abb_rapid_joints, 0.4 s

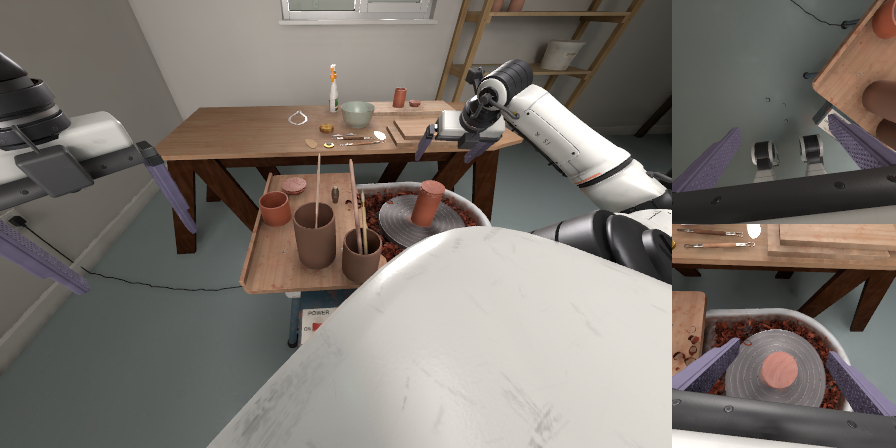R joints 120 120 -96 111 -122 87 -139, 287 -710 206, 34 -48 -81, -82 -58 0, 128. L joints 112 4 -92 71 111 -97 68, 466 -29 267, 0 0 -100, 0 -100 0, 128. Torso joints 143. Camera 124 -61 515, 47 -54 -70, -75 -66 0
T_ROB_R: MoveAbsJ [119.8,120.0,-96.2,111.1,-121.9,87.0,-139.4], vmax, fine, tool0;
T_ROB_R: g_MoveTo 128.0;
T_ROB_L: MoveAbsJ [112.2,3.5,-92.0,70.7,111.2,-96.6,68.2], vmax, fine, tool0;
T_ROB_L: g_MoveTo 128.0;
Set_torso [142.5];

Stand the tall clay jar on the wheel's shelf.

T_ROB_R: MoveAbsJ [119.7,119.6,-95.3,110.9,-121.5,87.7,-139.6], vmax, fine, tool0;
T_ROB_L: MoveAbsJ [112.6,3.3,-91.6,70.1,111.4,-97.3,67.9], vmax, fine, tool0;
Set_torso [101.7];
